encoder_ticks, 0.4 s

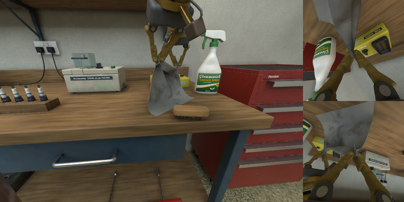R joints 105 -11 91 83 76 61 -133, 425 259 1029, 37 52 -77, -81 58 0, 2. L joints 143 15 13 92 117 31 -115, 617 294 1006, 53 18 -83, -33 95 0, 3. Torso joints 339. Camera 159 60 1021, 71 60 -37, 65 -76 -1
3241,1926,3085,2998,2908,2736,538,2,3670,2217,2192,3098,3376,2395,741,3,339

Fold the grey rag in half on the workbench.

3230,1918,3083,3003,2906,2719,516,6,3711,2240,2115,3134,3392,2417,808,5,339
